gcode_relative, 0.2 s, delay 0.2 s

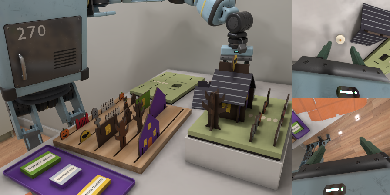R 310 -507 1057, 0 0 -100, 0 -100 0, 110. L 502 540 890, 0 0 -100, -88 -48 0, 60. Base. Camera 1010 -333 1235, -71 59 -40, 66 75 -5

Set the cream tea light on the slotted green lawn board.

T2 G91 G1 X-0.4 Y-0.3 Z-6.9 A-0.2 B0.3 C-0.3 S59.7
